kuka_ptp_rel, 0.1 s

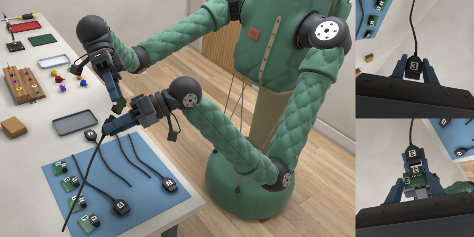R joints 69 8 -39 81 -101 78 88, 914 157 303, 14 82 -55, -47 -43 -77, 54. L joints 45 17 -14 105 -154 73 132, 958 191 250, 89 -29 -35, 45 45 77, 35. Torso joints 552. Camera 1215 772 769, -50 -61 -61, -79 61 4

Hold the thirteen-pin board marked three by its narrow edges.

R: GRIP(43.9)
L: PTP_REL {A1 0.16, A2 -0.04, A3 -0.10, A4 0.19, A5 -0.23, A6 0.56, A7 0.25}
L: GRIP(25.8)
